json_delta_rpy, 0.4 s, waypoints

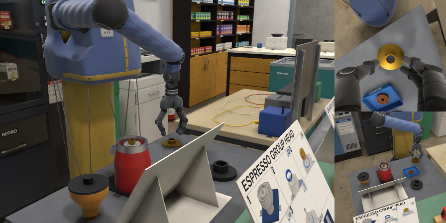R 546 17 71, -1 0 -100, 39 92 0, 56, tips 0 -40 177, 15 39 178, -15 39 178. Base. Camera 1568 -1038 588, -68 68 -28, 71 71 0

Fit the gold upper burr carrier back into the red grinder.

{"arm": {"position": {"x": 0.3, "y": 0.9, "z": -38.9}, "thumb": {"thumb_x": 0.0, "thumb_y": -0.1, "thumb_z": 0.0}, "index": {"index_x": 0.0, "index_y": 0.1, "index_z": -0.1}, "middle": {"middle_x": 0.0, "middle_y": 0.1, "middle_z": -0.1}}, "base": {"forward": 0.0, "left": -0.1, "turn_left": 0.0}}
